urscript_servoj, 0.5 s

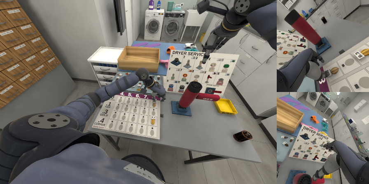R joints 99 18 -68 80 -118 97 -124, 623 -48 341, 0 0 -100, 100 0 0, 96, tips 15 -12 123, 21 106 124, 4 106 125, -13 107 122, -28 104 102. L joints 41 34 -41 103 72 -74 -26, 508 88 44, 1 -6 -100, -31 95 -6, 19, tips 15 -23 125, 15 -70 125, 6 -43 74, -10 -40 66, -21 -39 60. Torso joints 659. Base. Head 27 49. Camera 120 36 547, 58 30 -75, 46 -89 0
servoj([1.7340, 0.3077, -1.1837, 1.4007, -2.0647, 1.6981, -2.1711]) # right
rq_move(0) # right
set_thumb([0.015, -0.012, 0.123]) # right
set_index([0.021, 0.106, 0.124]) # right
set_middle([0.004, 0.106, 0.125]) # right
set_ring([-0.013, 0.107, 0.122]) # right
set_little([-0.028, 0.104, 0.102]) # right
servoj([0.7166, 0.5939, -0.7236, 1.7926, 1.2488, -1.2961, -0.4624]) # left
rq_move(204) # left
set_thumb([0.015, -0.023, 0.125]) # left
set_index([0.015, -0.070, 0.125]) # left
set_middle([0.006, -0.043, 0.074]) # left
set_ring([-0.010, -0.040, 0.066]) # left
set_little([-0.021, -0.039, 0.060]) # left
set_torso([0.659])
set_base([0.000, 0.000, 0.0000])
set_head([0.4798, 0.8514])

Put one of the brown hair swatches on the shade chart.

servoj([1.7331, 0.3075, -1.1841, 1.4006, -2.0654, 1.6971, -2.1709]) # right
servoj([0.7789, 0.5801, -0.7076, 1.7164, 1.2521, -1.2969, -0.5161]) # left
rq_move(205) # left
set_thumb([0.015, -0.023, 0.124]) # left
set_middle([0.006, -0.044, 0.073]) # left
set_ring([-0.010, -0.041, 0.066]) # left
set_little([-0.021, -0.039, 0.059]) # left
set_base([0.000, 0.000, 0.0007])
set_head([0.4803, 0.8501])
